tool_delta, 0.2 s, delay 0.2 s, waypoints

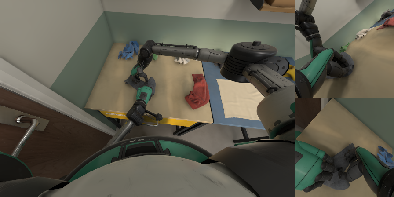R -30 491 377, 33 94 -8, -91 34 24, 44, tips 15 17 124, 21 76 125, 4 76 125, -12 77 122, -28 79 109. L 17 518 316, 15 82 55, -21 57 -79, 2, tips 15 -38 124, 21 -56 126, 4 -55 125, -13 -56 121, -28 -58 109. Base. Head -8 57. Camera 1322, 1 88 47, 100 -1 0

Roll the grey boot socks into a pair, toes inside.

R501480491470501500510t500496500i500505500m500505500r500505500l501504500 L499500499500501501501t500500500i500500499m500500500r500500500l500500500 B500500500
